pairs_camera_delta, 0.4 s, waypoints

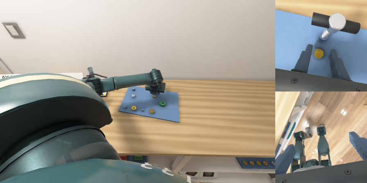R 377 107 121, 0 74 67, 69 48 -53, 110. L 114 6 751, 12 36 93, 97 16 -19, 36. Base. Head 46 42. Camera 556, 0 -74 -67

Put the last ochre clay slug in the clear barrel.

R: position x=+0 y=+0 z=+0 | L: position x=+0 y=+13 z=+13 | base forward=+0 left=+0 turn_left=+0.0 | head pan=-0.1 tilt=+0.0
